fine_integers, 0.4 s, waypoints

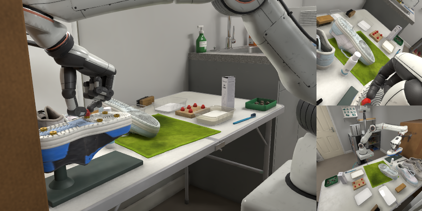R 547 323 858, 1 -4 -100, 15 -99 4, 2, tips 23 49 155, 26 80 157, 9 64 89, -15 61 80, -32 60 72. Base. Camera -112 767 1072, 66 -71 -24, -74 -67 -3
54672,32272,85835,30947,2311,179,218,2346,4884,15484,2639,8032,15658,947,6432,8931,-1453,6135,7969,-3180,5991,7246,0,0,0

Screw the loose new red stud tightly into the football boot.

54671,32275,85759,31000,1590,5,2,2607,5845,15049,2772,7218,15219,950,6434,8921,-1498,6099,7992,-3097,5937,7288,14,-22,-1
